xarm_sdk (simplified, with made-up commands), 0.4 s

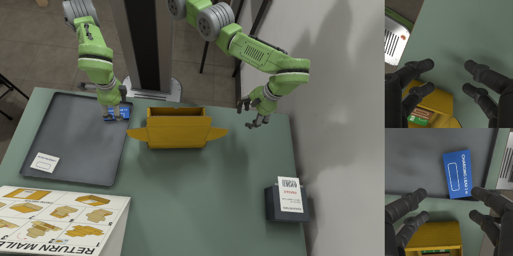R 453 1 98, 0 0 -100, -100 -6 0, 58, tips 18 -37 146, 18 37 147, -18 37 147, -18 -37 147. L 442 473 123, 2 -14 -99, 86 51 -6, 39, tips 18 28 147, 18 -28 147, -18 -28 147, -18 28 146. Base. Camera 825 229 808, -41 6 -91, -7 99 10
right.set_servo_cartesian([452.8, 1.4, 98.2, -179.8, 0.0, -86.3])
right.set_gripper_position(391)
right.move_thumb(18.2, -36.6, 146.5)
right.move_index(18.4, 37.5, 146.9)
right.move_middle(-18.4, 37.0, 146.8)
right.move_ring(-18.4, -37.0, 146.8)
left.set_servo_cartesian([442.4, 473.4, 123.3, -176.6, 7.6, 121.2])
left.set_gripper_position(266)
left.move_thumb(18.2, 27.8, 146.8)
left.move_index(18.4, -27.6, 146.8)
left.move_middle(-18.4, -27.9, 146.5)
left.move_ring(-18.4, 28.0, 146.4)
base.move(0.0, 0.0, 0.0)

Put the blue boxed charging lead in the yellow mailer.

right.set_servo_cartesian([434.9, -22.3, 60.3, -179.9, 0.0, -78.0])
right.set_gripper_position(389)
right.move_thumb(18.2, -37.0, 146.6)
right.move_index(18.4, 37.5, 146.8)
right.move_middle(-18.4, 36.9, 146.8)
right.move_ring(-18.4, -37.3, 146.9)
left.set_servo_cartesian([442.1, 473.1, 123.7, -176.7, 7.6, 121.2])
left.set_gripper_position(270)
left.move_thumb(18.2, 27.7, 147.0)
left.move_index(18.4, -28.2, 147.1)
left.move_middle(-18.4, -27.8, 146.6)
left.move_ring(-18.4, 28.0, 146.3)
base.move(0.1, -0.1, 0.0)
